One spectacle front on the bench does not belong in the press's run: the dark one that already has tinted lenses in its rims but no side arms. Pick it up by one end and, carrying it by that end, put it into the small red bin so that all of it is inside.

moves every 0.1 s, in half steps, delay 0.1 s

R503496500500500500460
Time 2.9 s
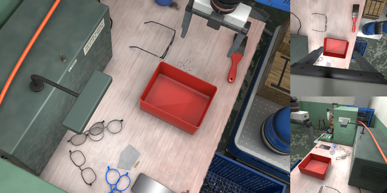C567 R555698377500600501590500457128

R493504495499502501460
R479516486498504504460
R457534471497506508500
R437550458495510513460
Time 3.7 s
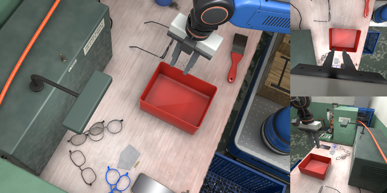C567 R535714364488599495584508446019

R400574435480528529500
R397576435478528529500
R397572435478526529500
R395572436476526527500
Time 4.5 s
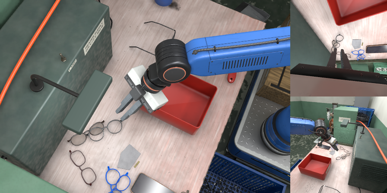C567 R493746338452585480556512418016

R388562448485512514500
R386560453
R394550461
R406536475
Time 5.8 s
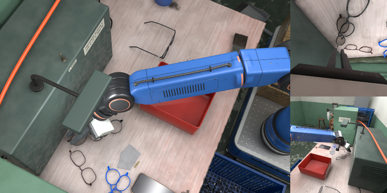C567 R455764325445580476550509414016

R501492501
R504490502
hold
hold
hold
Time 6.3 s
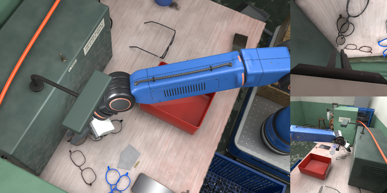C567 R455764325444580476550509414016

R494512500499502501500
R486530499
R482540498
R483532496
R485522495
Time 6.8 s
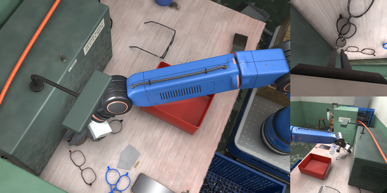C567 R453769325444580476549509413016

R486518494
R492508497
hold
R497502500500500500484
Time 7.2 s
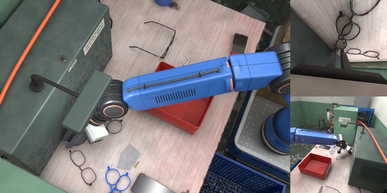C567 R450773324444579476549509413016

hold
hold
hold
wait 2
R500500500
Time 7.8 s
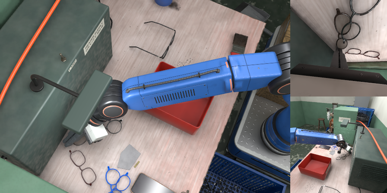C567 R450773324444579476549509413003

hold
hold
R501494499508500506500
R501488499516500512500
R503484497526500517500
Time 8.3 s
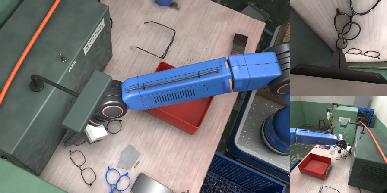C567 R450773324443579478549510413002

R504482499532498520500
R506480497533494521500
R507480496533492524500
R507482499532490523500
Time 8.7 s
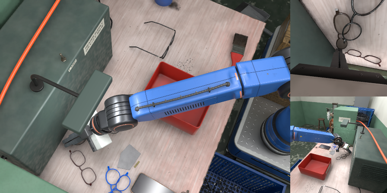C567 R450771323434574491548533419002

R507484496529488522500
R506484497523486519500
R506482497516484515500
R506478500511486509500
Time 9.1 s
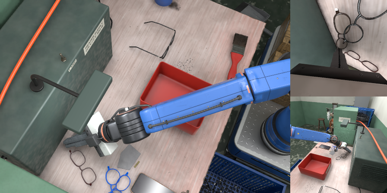C567 R451769323424564499548555432002

R504474502507490505500
R503466500503494503500
R503464500
R503468500
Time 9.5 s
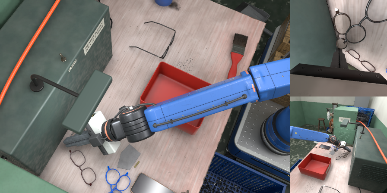C567 R451765322421561497550561439002

R503476500
hold
R501490501
hold
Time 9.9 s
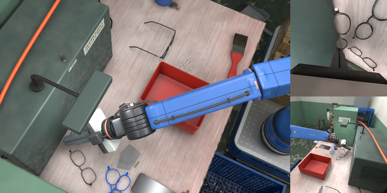C567 R452761322421561496550561439002

hold
hold
R518486508
R536472519497502500500
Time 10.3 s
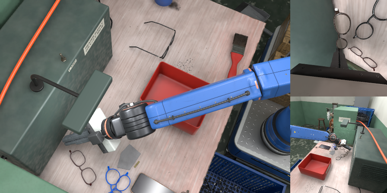C567 R452760322421561496550561439002

R561452531492508497500
R579444539488516492500
R594438547482522489500
R600440552479528489500
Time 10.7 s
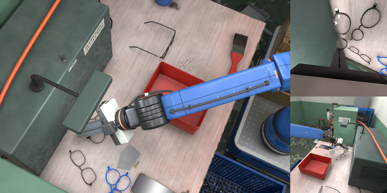C567 R464752328422563498547556432002

R605446556475532488500
R608452556474536486500
R612460557474538486500
R615468557474538486500
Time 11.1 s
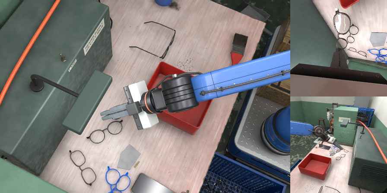C567 R485742339427568503533539414002

R616476559475538488500
R615484560478538488500
R615490560481536491500
R614494559483532491500
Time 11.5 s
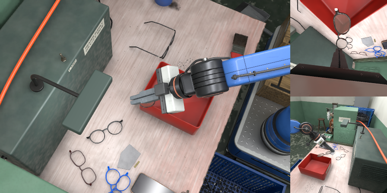C567 R505739349433574508514524404002

R604506554488526492500
R589526546492520494500
R565556533
R544578522499504499500
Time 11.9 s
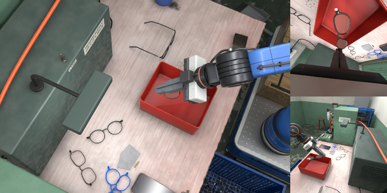C567 R525741360438577513497514401002

R522596512
R510600507
R503586503
R503564500
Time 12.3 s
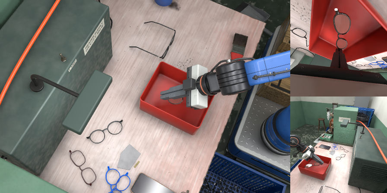C567 R530762363439578513496514401002

R503542500
R503532500
R501516501
hold
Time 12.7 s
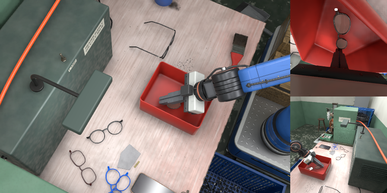C567 R531771363439578513496513401002

hold
hold
R503496500500500500527
hold
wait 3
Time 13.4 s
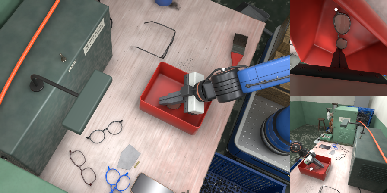C567 R531772363439578513496514401002

hold
R501486501
R501472501
R503450500
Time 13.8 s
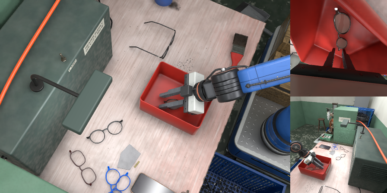C567 R530771363439578513496514401029

R503432500
R503410500500500500540
R501394501500500500540
R501388501499500501540
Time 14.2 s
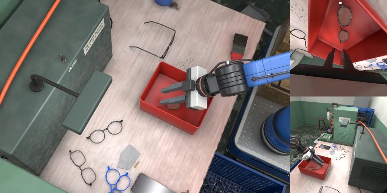C567 R531759363439578513496514401029

R501394501499500501540
R503410500500500500540
R503432500500500500530
R500458500
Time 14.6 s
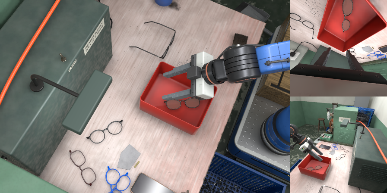C567 R531739363439578513496513401069

R501480501
hold
hold
hold
